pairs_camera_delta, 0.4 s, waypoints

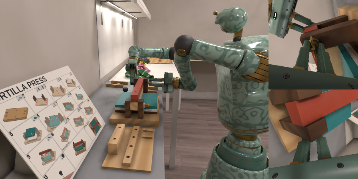R -13 -45 1109, -8 91 -41, -10 -42 -90, 14. L 97 -41 1095, -99 -4 11, -7 97 -23, 15. Base. Camera 397, -1 -96 -29

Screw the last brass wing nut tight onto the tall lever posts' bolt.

R: position x=+0 y=+0 z=+0 rotation rx=+0.2 ry=+0.0 rz=-0.1 grip=-14 | L: position x=+0 y=+2 z=+0 rotation rx=-4.6 ry=-0.1 rz=+0.4 grip=-15 | base forward=+0 left=+0 turn_left=+0.0
